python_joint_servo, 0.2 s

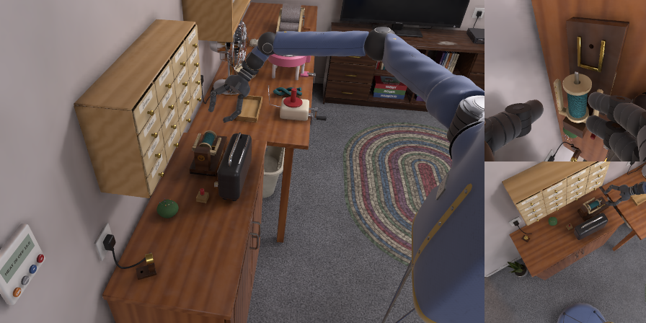R joints 92 64 -97 73 -49 31 -80, 958 -548 184, 41 57 -72, -87 0 -49, 52, tips 0 -38 177, 15 36 178, -15 37 178. Torso joints 696. Camera 424 762 1074, 24 -73 -63, -95 -32 0
arm.servo_j([1.598, 1.121, -1.691, 1.276, -0.852, 0.544, -1.394])
arm.gripper.move(0.052)
arm.move_thumb(0.000, -0.038, 0.177)
arm.move_index(0.015, 0.036, 0.178)
arm.move_middle(-0.015, 0.037, 0.178)
torso.move(0.696)

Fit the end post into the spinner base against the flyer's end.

arm.servo_j([1.557, 1.208, -1.562, 1.518, -0.866, 0.283, -1.185])
arm.gripper.move(0.046)
arm.move_thumb(0.000, -0.036, 0.177)
arm.move_index(0.015, 0.034, 0.178)
arm.move_middle(-0.015, 0.034, 0.178)
torso.move(0.699)
